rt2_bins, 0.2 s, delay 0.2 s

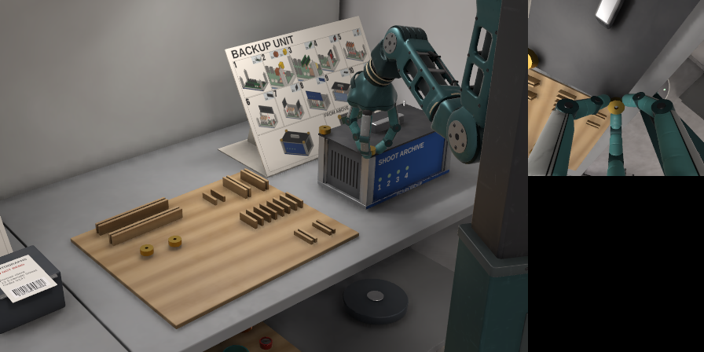R 424 81 141, -1 0 -100, -87 -50 1, 22, tips 0 -19 151, 17 10 152, -17 10 152. Base. Camera -926 557 816, 87 -17 -46, -19 -98 -1

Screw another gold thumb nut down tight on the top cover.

0 128 128 128 128 128 128 215 128 128 128 128 128 128 128 128 128 128 128 128
